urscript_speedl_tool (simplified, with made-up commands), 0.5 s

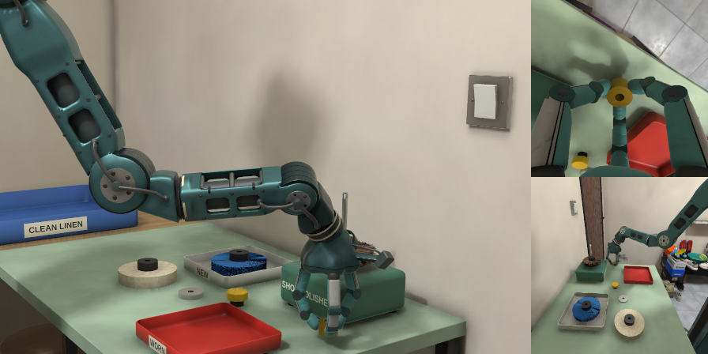R 107 444 1167, 0 100 0, -82 0 -57, 24, tips 0 -20 151, 18 10 151, -17 10 151. Base. Camera 479, 0 17 99, 100 -1 0

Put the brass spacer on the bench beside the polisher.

speedl(in_tool([0.000, 0.001, 0.029, -0.01, 0.00, -0.02]), a=5)
rq_move(210)
set_thumb([0.000, -0.044, 0.022])
set_index([0.056, 0.032, 0.034])
set_middle([-0.054, 0.030, 0.034])
set_base([0.000, 0.000, 0.000])
